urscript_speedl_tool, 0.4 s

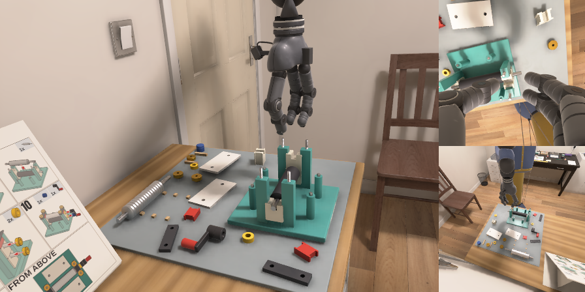R 129 255 730, -1 100 -1, 65 1 76, 37, tips 0 -31 177, 15 29 178, -15 29 178. Camera 429, -3 38 92, 100 8 0

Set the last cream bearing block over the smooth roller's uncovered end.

speedl(in_tool([0.132, 0.062, 0.082, -0.02, 0.00, 1.28]), a=5)
rq_move(192)
set_thumb([0.000, 0.000, 0.000])
set_index([0.000, 0.000, 0.000])
set_middle([0.000, 0.000, 0.000])
